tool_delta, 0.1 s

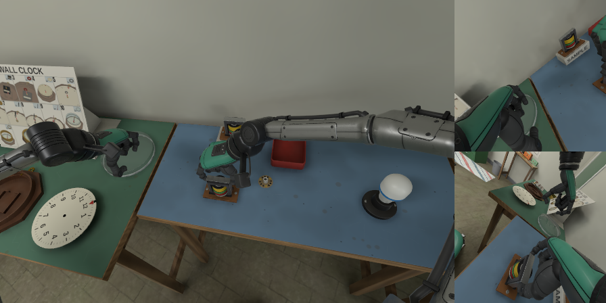R -81 539 322, -2 100 2, -98 -3 21, 40, tips 15 9 124, 15 83 126, 6 45 63, -11 43 56, -22 42 51. L -310 486 361, 0 100 -1, -21 -1 -98, 31, tips 16 -15 108, 16 -79 108, 6 -44 75, -10 -40 66, -21 -39 60. Base. Camera 617, -8 79 61, 99 10 0

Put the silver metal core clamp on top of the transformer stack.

R500500503500500500485t501515499i501485499m500500500r500500500l501500500 L500500500500500500499t499500500i499500501m500500500r500500500l500500500 B500500500
